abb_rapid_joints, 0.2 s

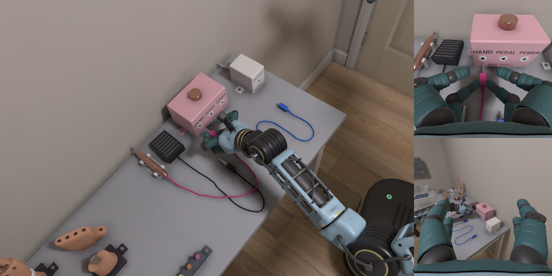R joints 11 29 17 141 -108 67 -99, 467 -179 1173, 74 67 -10, 67 -74 -1, 112, tips 19 -66 131, 19 66 131, -19 66 131, -19 -66 131. L joints 34 22 -30 82 21 -46 106, 697 174 882, 81 -19 -55, -23 -97 0, 36, tips 19 26 111, 19 -26 111, -19 -12 129, -19 12 129. Torso joints 679. Base. Camera 363 552 1726, 35 -36 -86, -87 -46 -16
T_ROB_R: MoveAbsJ [10.8,28.5,17.2,140.6,-108.1,67.2,-99.4], vmax, fine, tool0;
T_ROB_R: g_MoveTo 111.7;
T_ROB_R: Set_thumb [18.6,-65.9,131.2];
T_ROB_R: Set_index [18.6,65.7,131.2];
T_ROB_R: Set_middle [-18.6,65.7,131.2];
T_ROB_R: Set_ring [-18.6,-65.7,131.2];
T_ROB_L: MoveAbsJ [33.6,22.4,-30.4,81.7,21.0,-46.2,105.7], vmax, fine, tool0;
T_ROB_L: g_MoveTo 35.9;
T_ROB_L: Set_thumb [18.6,26.1,110.7];
T_ROB_L: Set_index [18.6,-26.0,110.7];
T_ROB_L: Set_middle [-18.6,-11.6,129.3];
T_ROB_L: Set_ring [-18.6,11.6,129.3];
Set_torso [679.3];
Set_base [0.0,0.0,0.0];

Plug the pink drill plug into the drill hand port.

T_ROB_L: MoveAbsJ [35.7,21.2,-30.8,78.3,21.7,-45.3,104.6], vmax, fine, tool0;
T_ROB_L: g_MoveTo 36.3;
T_ROB_L: Set_thumb [18.6,26.3,110.7];
T_ROB_L: Set_index [18.6,-26.0,110.5];
T_ROB_L: Set_middle [-18.6,11.2,117.4];
T_ROB_L: Set_ring [-18.6,-11.2,117.4];
